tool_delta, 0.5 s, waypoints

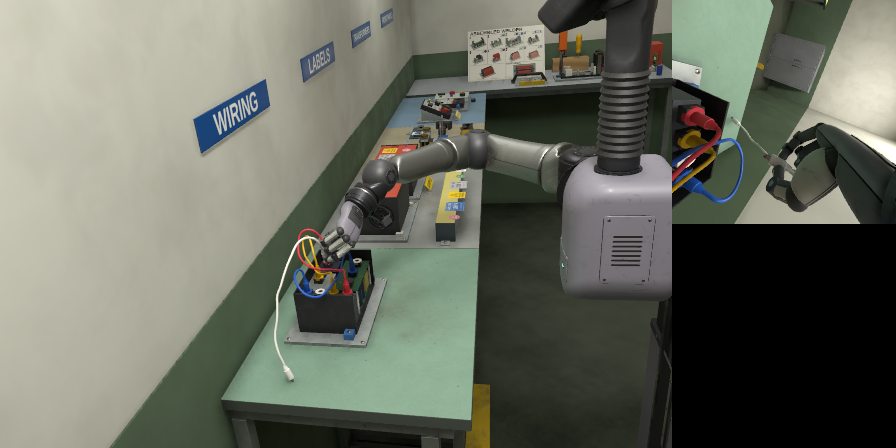R -86 488 963, -82 56 -9, 10 -1 -100, 2, tips 14 28 90, 17 46 92, 6 38 53, -9 36 47. Base. Camera 1523, -5 40 91, 99 12 0

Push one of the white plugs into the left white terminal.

R538460549514481508499t502513494i501488493m500500500r500498501 B500500500
